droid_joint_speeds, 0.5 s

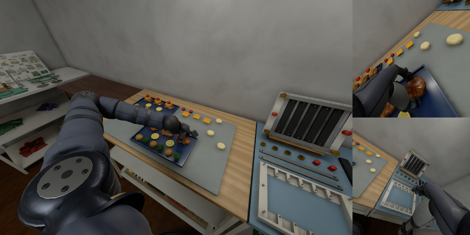R joints 130 51 -74 135 104 -102 86, 334 -153 369, 0 0 -100, 100 0 0, 96, tips 15 -12 123, 21 106 124, 4 106 125, -13 107 122, -28 104 102. L joints 84 73 -106 124 38 -62 80, 481 318 35, 0 0 -100, -98 -20 0, 50, tips 16 -14 124, 24 -79 126, 7 -79 126, -10 -41 59, -22 -41 53. Torso joints 659. Base. Camera 115 56 561, 59 50 -63, 65 -76 0

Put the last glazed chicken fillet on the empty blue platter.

[0.01, 0.00, 0.00, -0.01, 0.01, 0.00, -0.01, 0.00, 0.000, 0.000, 0.000, 0.000, 0.000, 0.000, 0.000, 0.000, 0.000, 0.000, 0.000, 0.000, 0.000, 0.000, 0.000, 0.15, 0.02, -0.12, 0.02, 0.04, 0.03, -0.01, 0.37, -0.001, 0.020, 0.000, 0.001, -0.016, 0.001, 0.000, -0.015, 0.001, 0.000, 0.000, 0.000, 0.000, 0.000, 0.000, -0.003, 0.000, 0.000, 0.000]
